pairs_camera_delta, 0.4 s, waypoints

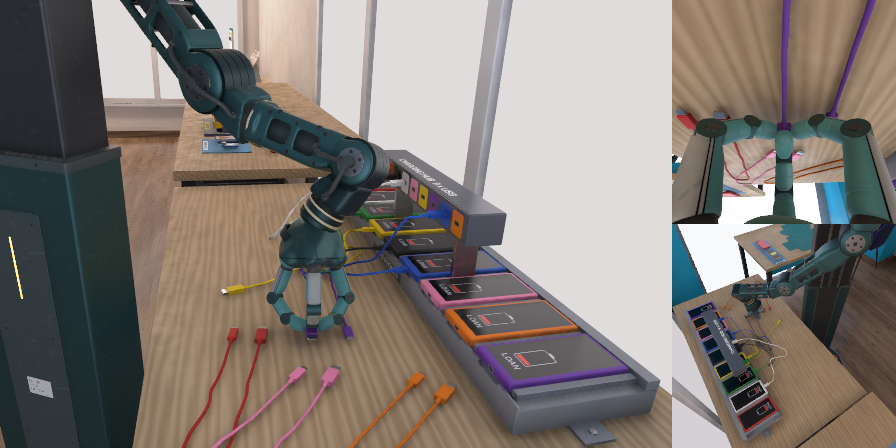R -34 151 713, -1 100 0, 91 1 -41, 10, tips 0 -17 137, 15 9 137, 5 -3 127. Base. Camera 412, 4 -93 -36

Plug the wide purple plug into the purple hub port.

position x=+0 y=-14 z=-5 rotation rx=-0.1 ry=+0.0 rz=+0.0 grip=-10 thumb thumb_x=+0 thumb_y=+6 thumb_z=-4 index index_x=-7 index_y=-5 index_z=-5 middle middle_x=-7 middle_y=+4 middle_z=+6
